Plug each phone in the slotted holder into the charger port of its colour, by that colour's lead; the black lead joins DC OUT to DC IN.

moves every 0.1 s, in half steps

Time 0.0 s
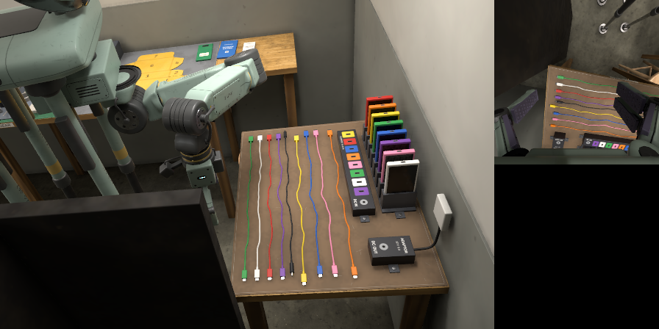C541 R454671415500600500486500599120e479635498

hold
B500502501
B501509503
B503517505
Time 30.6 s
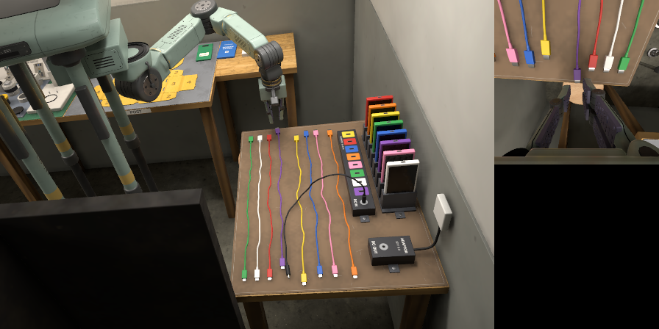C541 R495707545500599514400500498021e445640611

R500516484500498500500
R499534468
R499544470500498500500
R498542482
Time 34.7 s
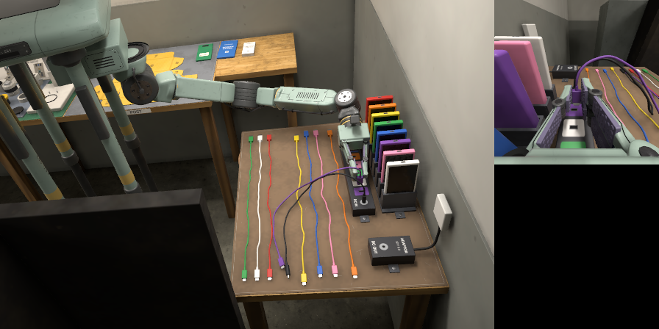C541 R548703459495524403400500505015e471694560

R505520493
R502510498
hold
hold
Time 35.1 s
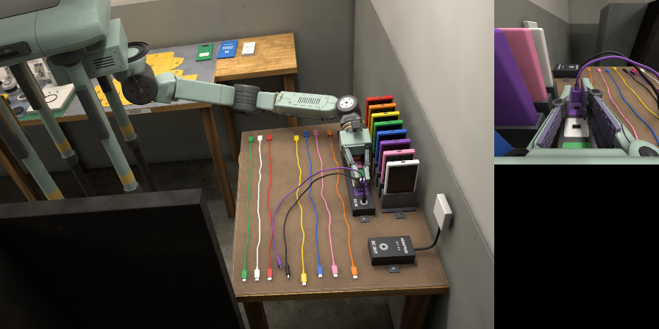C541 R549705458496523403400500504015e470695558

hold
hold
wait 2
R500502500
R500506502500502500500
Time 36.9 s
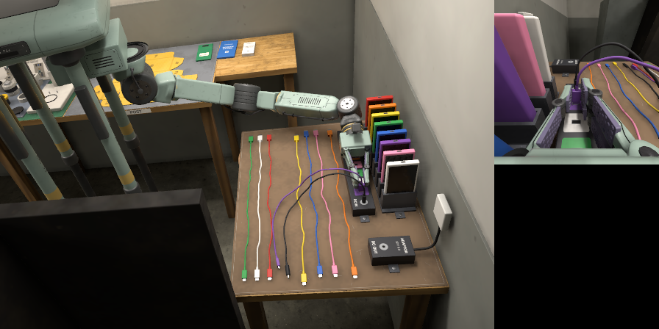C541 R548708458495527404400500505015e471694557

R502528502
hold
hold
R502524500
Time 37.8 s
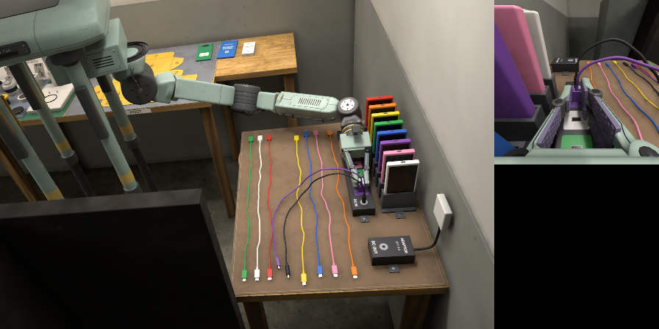C541 R549709458495527404400500505015e471695557

hold
hold
R501514494506500499510
R499504494506500499506
R499502494
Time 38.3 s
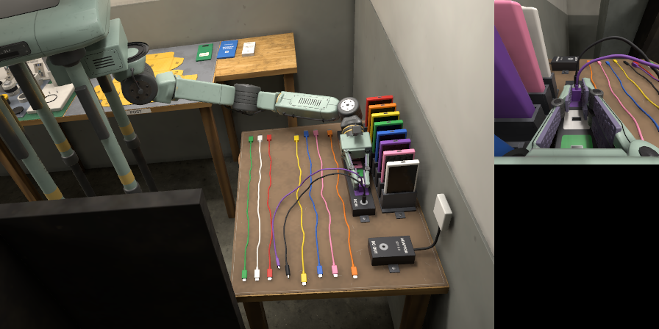C541 R549710458495529404400500505019e471694557

hold
hold
hold
hold
hold
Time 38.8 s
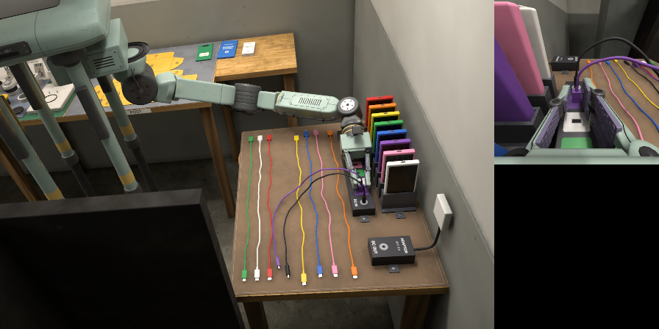C541 R548710457495529405400500505021e471694557

R499492526504500500500
R495482551510500501500
R481472570520500500500
R465472572532500499500
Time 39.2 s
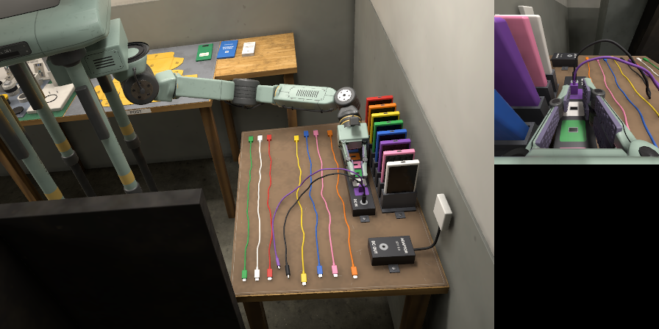C541 R547706466495536407400500505021e470691566

R451478569536500498500
R443486566538500498500
R438492563538500498500
R436492563540502500500
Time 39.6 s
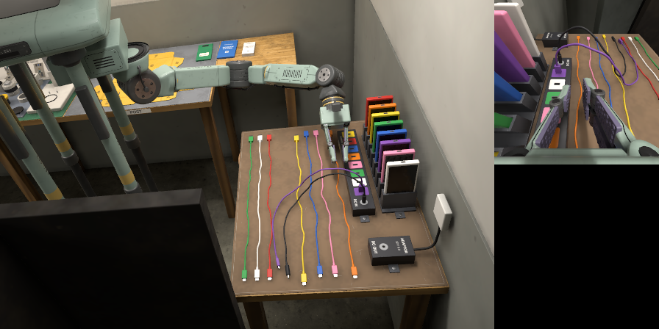C541 R535703480497560420400501504021e466682583

R436492561538502500500
R436492563538500500500
R436494565538500500500
R434496565538502500500
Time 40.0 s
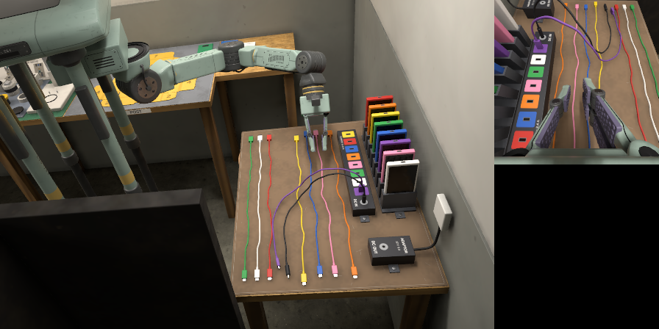C541 R522702493498579439400500504021e462670595

R433500567540502500500
R432502565538500500500
R431502568538500500500e473448533
R427506572540502500500
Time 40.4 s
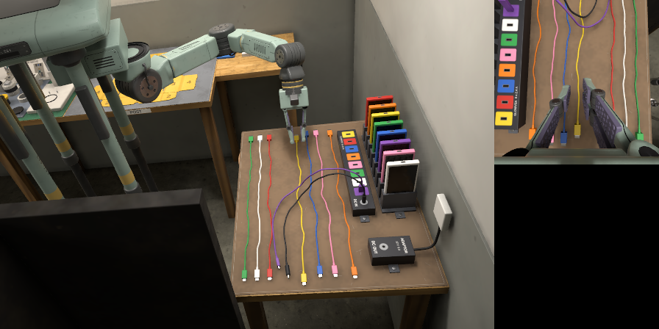C541 R508702508499593463400500503021e456658603

R429508572538502500500
R427510572538500500500
R427512572538500500500
R427514572538500500500
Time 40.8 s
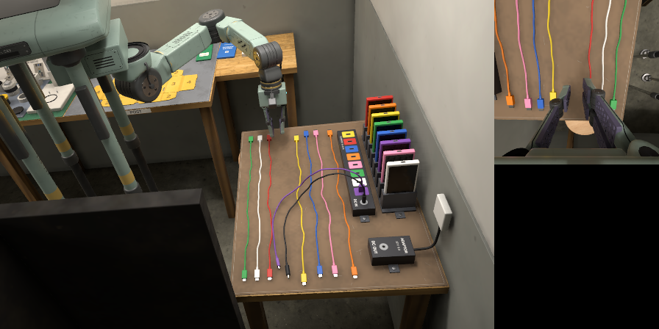C541 R492704523500599490400500503021e449647609

R434512565534500500500
R444512558530500501500
R458510543522500502500
R471506527514500501500
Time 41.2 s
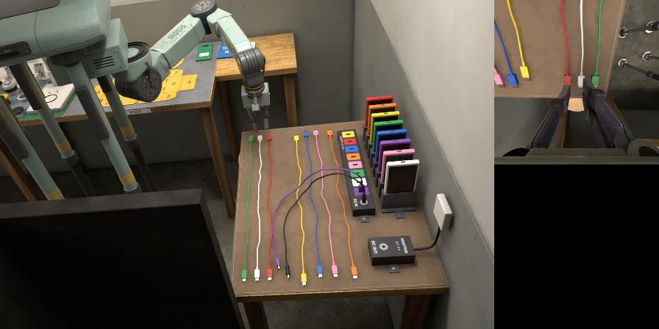C541 R480707535501599511400500503021e444640611

R486504516508500501500
hold
R500500500
hold
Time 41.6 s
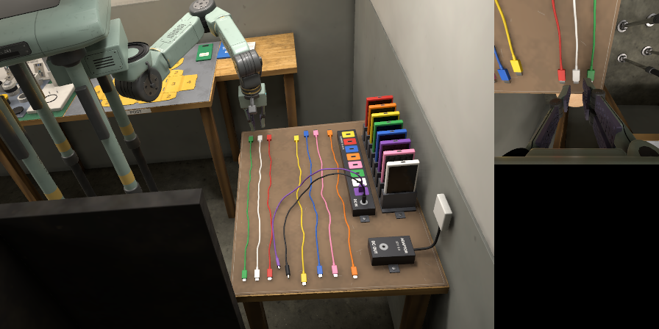C541 R478707537500599514400500503021e444639611

hold
hold
hold
R500518484
R499534470502502498500
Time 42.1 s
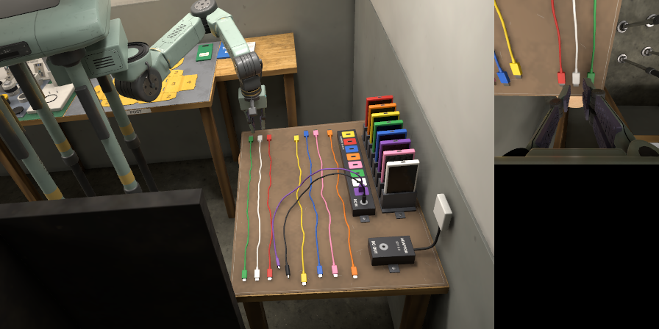C541 R479709535500599514400500503021e445639611

R499544472
R500542482500502500500
R501536492
R500528498
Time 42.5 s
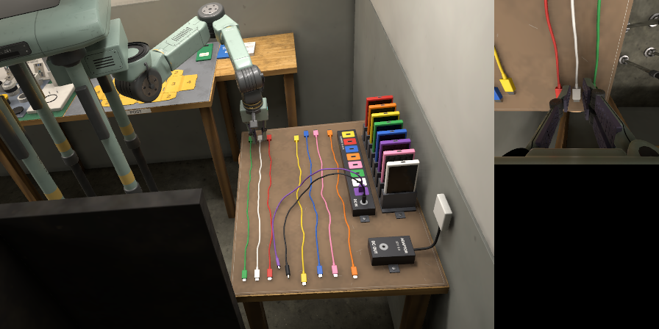C541 R479718532500599515400500505021e450643607

R500518500
R500510500
hold
hold
R500502500500500500479
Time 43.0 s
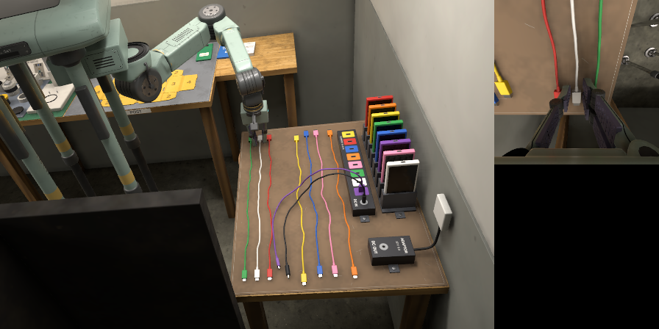C541 R479719532501599515400500505021e450644607

hold
hold
hold
hold
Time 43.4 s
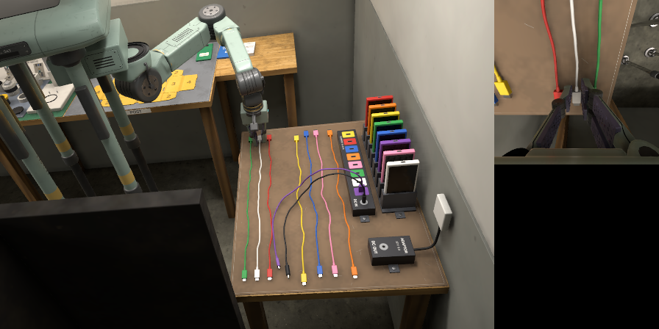C541 R478719532500599515400500505015e450644607

hold
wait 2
R500500500
hold
hold
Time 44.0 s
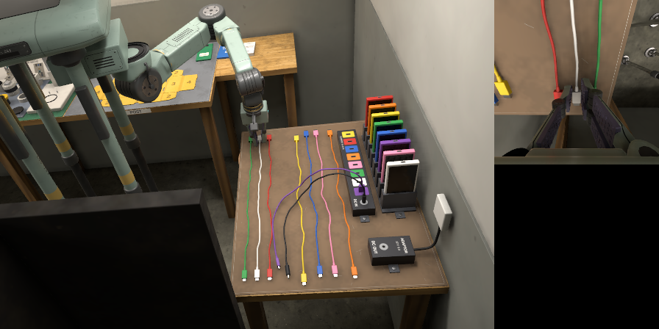C541 R478719532501599515400500505015e450644607

R502480496490500499500e482508518
R505458487480500500500
R518450476470500501500
R532456462466500502500
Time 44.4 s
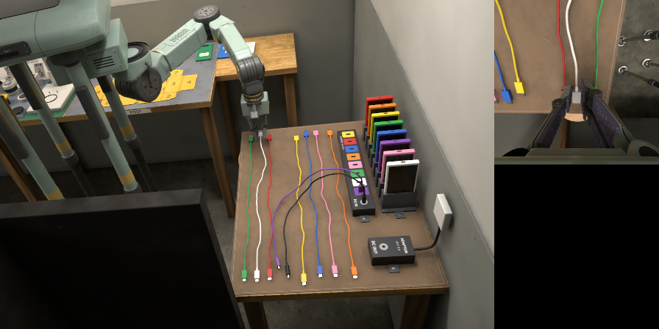C541 R481711528500600499400500505015e446646611

R551468450464500502500
R566478441462500502500
R572486436462500502500
R572486436464500502500
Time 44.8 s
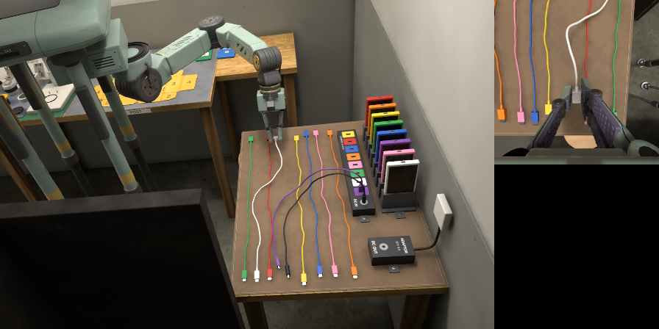C541 R494707516498596473400499505015e448655610

R574486434462500500500
R574486436462500500500
R574486436462500500500
R576484434462500500500
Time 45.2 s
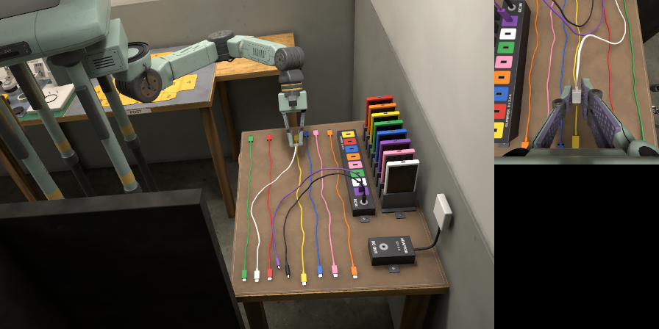C541 R510703502497585448400500505015e454666604

R572484434464498500500
R572484436464498500500
R574484436462500500500
R574486436462500502500
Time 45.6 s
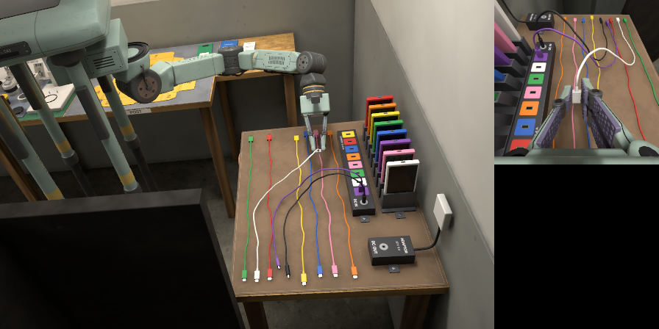C541 R525700489496568427400500506015e461676594

R572486436462498502500
R570486436464498500500
R568490439462498500500
R561498445464498500500
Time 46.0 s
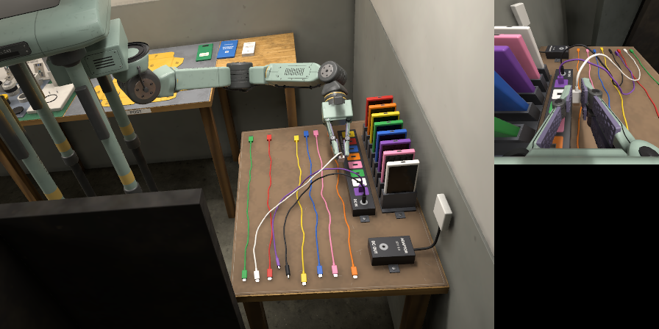C541 R540697476495546411400500505015e467684580

R553512452462498502500
R542522459466500502500
R529528469472500501500
R518526480482498500500
